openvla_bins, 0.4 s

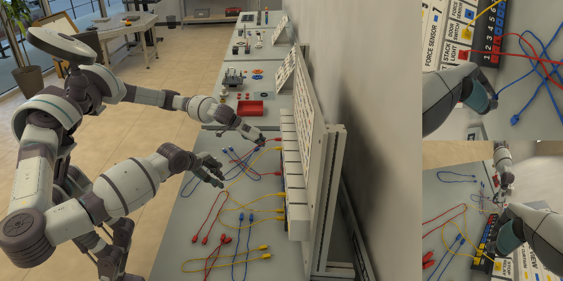R 33 146 1231, 69 65 32, 14 -55 82, 8, tips 21 38 153, 23 79 155, 8 54 93. L 252 14 1730, 53 42 74, -71 -26 66, 1, tips 21 -44 153, 24 -74 154, 9 -55 79. Base. Camera 1830, -6 -86 -50

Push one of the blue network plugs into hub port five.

128 128 128 128 128 128 18 128 128 128 128 128 128 128 128 128 117 102 63 130 156 146 0 129 120 125 129 135 125 128 128 128 128 128 128
